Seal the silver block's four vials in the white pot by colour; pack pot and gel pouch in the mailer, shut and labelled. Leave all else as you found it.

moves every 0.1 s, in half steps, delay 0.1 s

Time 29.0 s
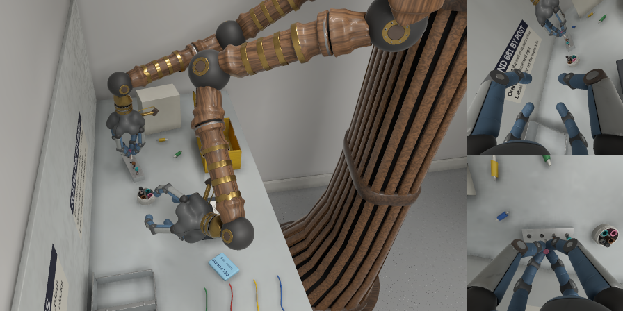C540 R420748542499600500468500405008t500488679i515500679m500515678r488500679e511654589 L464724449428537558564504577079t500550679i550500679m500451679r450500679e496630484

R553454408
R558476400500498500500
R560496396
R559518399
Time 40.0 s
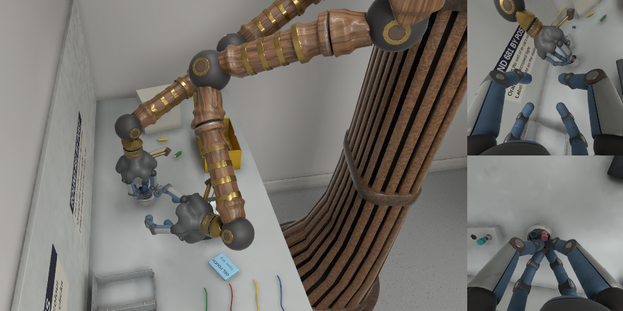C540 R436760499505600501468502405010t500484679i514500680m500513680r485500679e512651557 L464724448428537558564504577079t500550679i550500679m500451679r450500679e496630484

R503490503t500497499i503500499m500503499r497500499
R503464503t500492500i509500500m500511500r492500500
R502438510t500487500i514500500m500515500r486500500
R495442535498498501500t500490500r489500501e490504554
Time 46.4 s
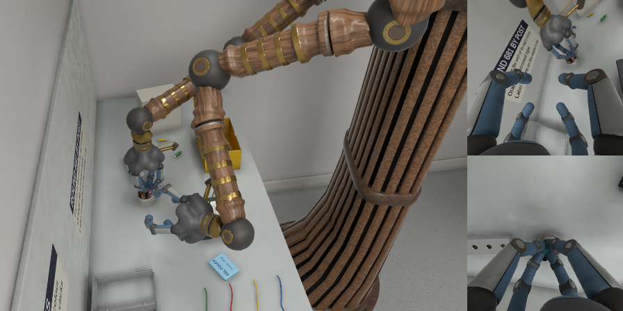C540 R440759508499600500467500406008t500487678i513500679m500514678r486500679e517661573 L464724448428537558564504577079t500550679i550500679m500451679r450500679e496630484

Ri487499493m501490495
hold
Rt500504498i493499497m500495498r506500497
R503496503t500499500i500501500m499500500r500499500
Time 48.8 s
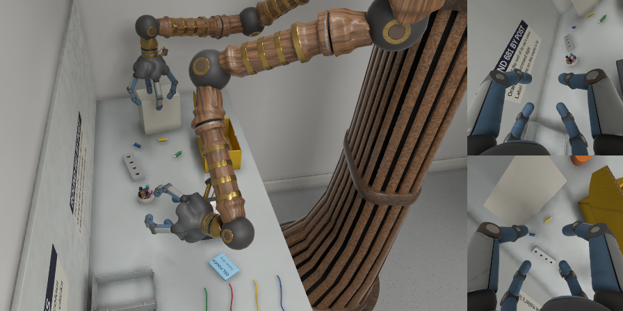C540 R437717588500600499544499410100t500440679i560500679m500559679r440500679e530659633 L464724449428537558564504577079t500550679i550500679m500451679r450500679e496630484

R492458614502468499500
R495462613502468499500e504454557
R509472605500466500500
R530486592500466500500
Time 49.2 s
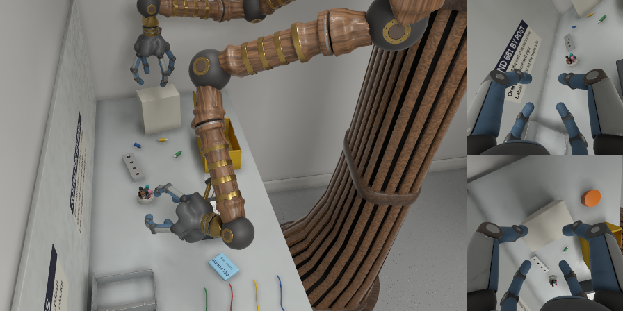C540 R436710610500600500562499422100t500440679i560500679m500559679r440500679e533651647 L464724449428537558564504577079t500550679i550500679m500451679r450500679e496630484

R554502577500468500500
R577518565502468499500
R595530555502468499500
R605538549500468500500
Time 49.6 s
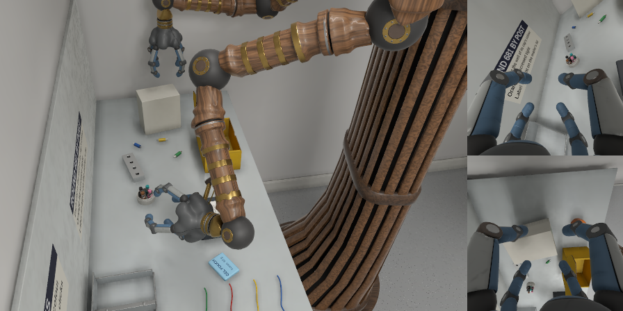C540 R446710629500600500580500441100t500440679i560500679m500559679r440500679e547651658 L464724449428537558564504577079t500550679i550500679m500451679r450500679e496630484

R608540546500468500500e603520533
R609542543499466498500
R600546536499466498500
R587554522499468498500
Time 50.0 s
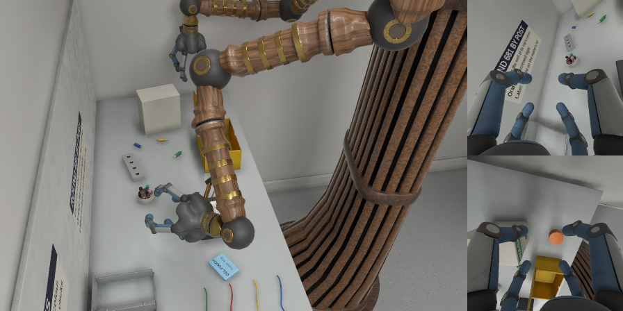C540 R470719640499600500593500463100t500440679i560500679m500559679r440500679e571656665 L464723449428537558564504577079t500550679i550500679m500451679r450500679e496630484

R569566499501468497500
R546578474502468499500
R527586450500466500500e498500501
R514594435500466500500e475494502
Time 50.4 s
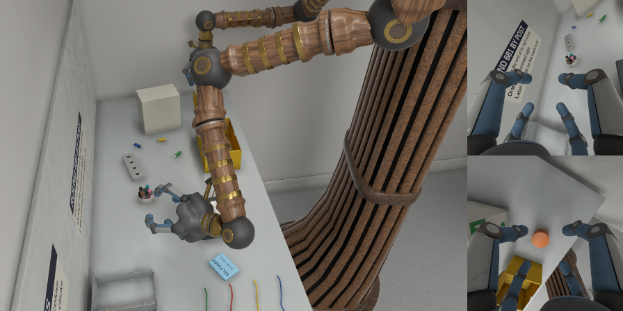C540 R485737639500600500600500491100t500440679i560500679m500559679r440500679e586660666 L464724449428537558564504577079t500550679i550500679m500451679r450500679e496630484

R508574447500476500500e472502495
R504534472500490500500e484504492
Re492502497
hold
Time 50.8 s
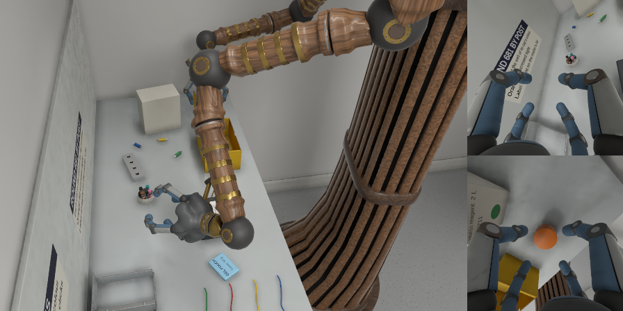C540 R486750630501600500600499506100t500440679i560500679m500559679r440500679e583659665 L463724449428537558564504577079t500550679i550500679m500451679r450500679e496630484

hold
hold
hold
R500498496
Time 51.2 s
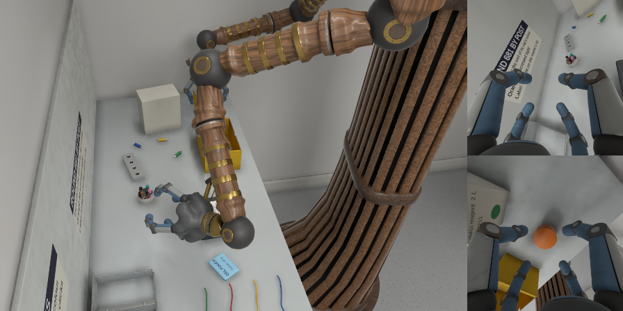C540 R486750630500600500600500506100t500440679i560500679m500559679r440500679e583659666 L464723449428537558564504577079t500550679i550500679m500451679r450500679e496630484

R500496494
hold
hold
R502498499
R502504499t500503500i497500500m500497500r503500500
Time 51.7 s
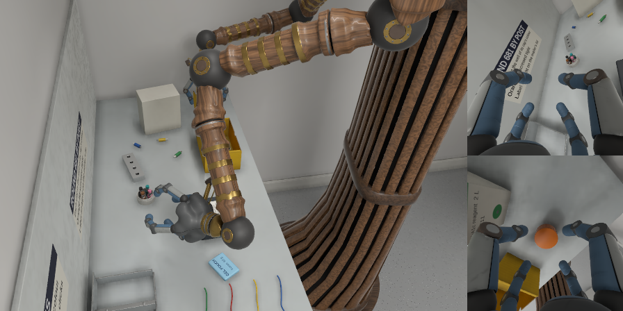C540 R486749630500600500600500506100t500440679i560500679m500559679r440500679e583660665 L464724449428537558564504577079t500550679i550500679m500451679r450500679e496630484

R506524498t500505500i495500500m500495500r505500500
R509546496t500505500r505500500e490500498
R508552499t500505500i495500500m500495500r505500500e483490505
R506548500t500505500i495500500m500495500r505500500e483496501
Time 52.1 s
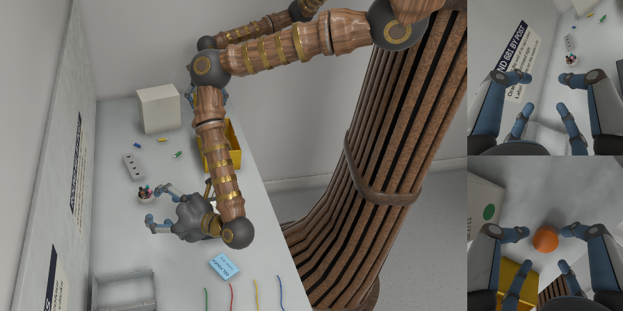C540 R487757630500600500600500506091t500445679i556500679m500555679r445500679e582660665 L464724449428537558564504577079t500550679i550500679m500451679r450500679e496630484

R506540500t500505500i495500500m500495500r505500500
R504532498t500505500i495500500m500495500r505500500
R501518497t500505500i495500500m500495500r505500500
Rt500505500i495500500m500495500r505500500
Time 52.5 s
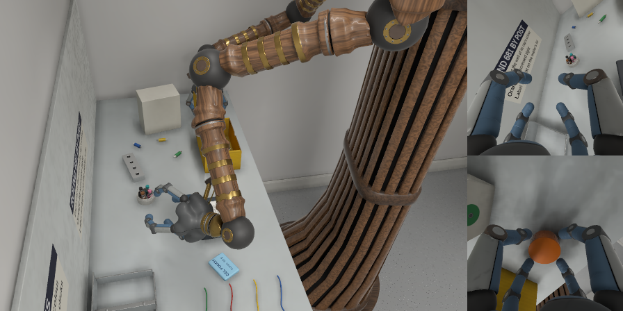C540 R487765630500600500600500506079t500451679i550500679m500550679r450500679e580660664 L464724449428537558564504577079t500550679i550500679m500451679r450500679e496630484

Rt500505500i495500500m500495500r505500500
R504498498t500505500i495500500m500495500r505500500
Rt500505500i495500500m500495500r505500500
Rt500505500i495500500m500495500r505500500
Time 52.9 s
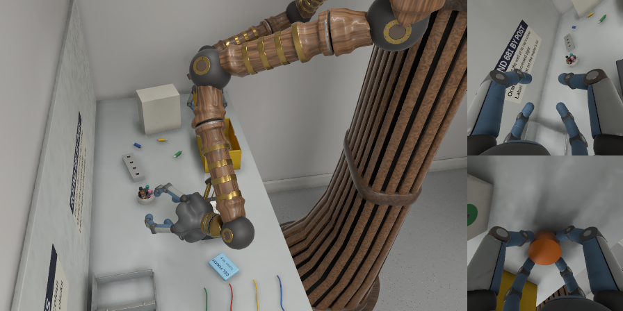C540 R488766630500600500600500506067t500458679i544500679m500544679r456500679e580661664 L464724449428537558564504577079t500550679i550500679m500451679r450500679e496630484

Rt500505500i495500500m500495500r505500500
Rt500500499i495500500m501500500r505500500
Rt500505498i493500498m500492498r507500498
Rt500516493i479500490m500477490r522500490
Rt500526488i466500482m500464482r534500482
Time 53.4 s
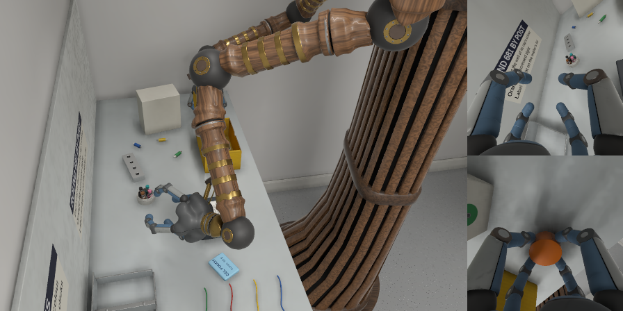C540 R488766630500600500600500506061t500460679i540500679m500541679r460500679e580661664 L464724449428537558564504577079t500550679i550500679m500451679r450500679e496630484

Rt500527486i463500479m500461479r538500479
Ri464500481m500462480r537500480
Rt500526487
R502490499 L500500500
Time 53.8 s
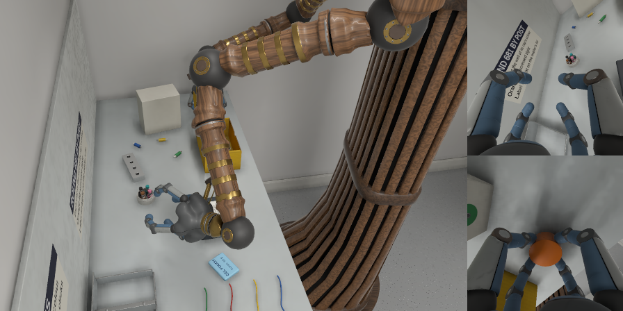C540 R488766630500600500600500506058t500462678i539500678m500540678r461500678e580661664 L464724449428537558564504577079t500550679i550500679m500451679r450500679e496630484

R501452502 L492500508503494501500
R499410509 L485500515506486504500
R497390525e504460535 L482500519509484505500
R494388537e502456536 L482500519509484505500
